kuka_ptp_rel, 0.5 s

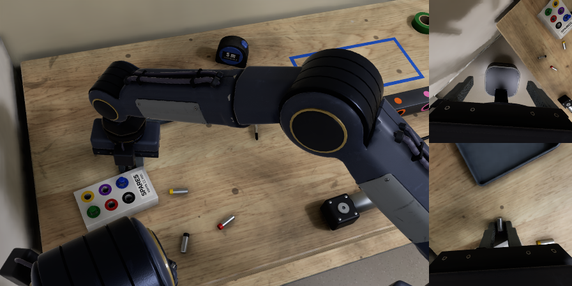R joints -7 62 -16 56 -7 62 66, 638 -211 863, 0 0 -100, -90 -44 0, 22. L joints -33 27 -5 88 -16 76 34, 442 58 1081, 0 0 -100, 0 -100 0, 110. Torso joints 520. Camera 373 96 1579, 18 -51 -84, -89 -45 9

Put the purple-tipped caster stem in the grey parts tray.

R: PTP_REL {A1 -1.30, A2 -0.53, A3 -0.12, A4 1.87, A5 -0.03, A6 -0.93, A7 1.19}
